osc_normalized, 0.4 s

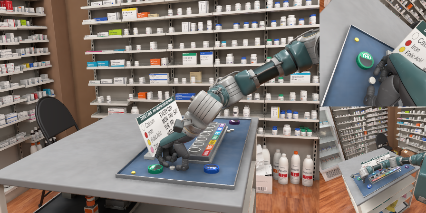R 594 -2 -1, -1 -2 -100, 73 -68 1, 14, tips 17 26 106, 17 67 107, 7 44 74, -10 40 66, -22 39 60. Base. Camera 701 883 379, -9 -97 -21, -99 10 -5

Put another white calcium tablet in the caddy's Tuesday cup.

[0.002, -0.004, 0.010, 0.000, 0.000, 0.000, 0.86, -0.001, 0.036, -0.001, 0.011, -0.041, 0.001, 0.000, 0.000, 0.000, 0.000, 0.000, 0.000, 0.000, 0.000, 0.000, 0.000, 0.000, 0.000]
